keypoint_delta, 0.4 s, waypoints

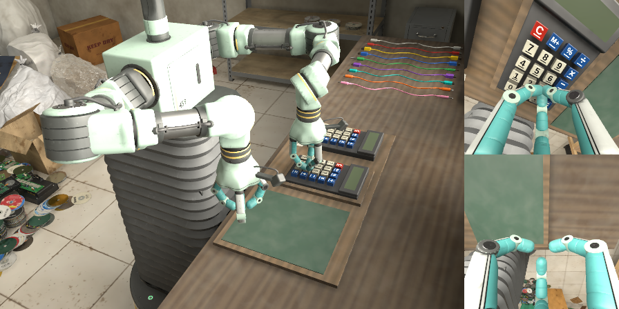R -27 623 680, 1 100 0, -86 1 -52, 26, tips 0 -21 132, 19 11 132, -18 10 133. L 152 689 921, 0 100 -1, 55 -1 -84, 0, tips 0 8 146, 6 -2 146, -5 -2 146. Base. Camera 744, -4 57 82, 100 8 0

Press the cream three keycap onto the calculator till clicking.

R502501499504500502496500497t500500500i500500501m500500500 L521492489516500475481500527t500476485i470516476m529516475 B500500500
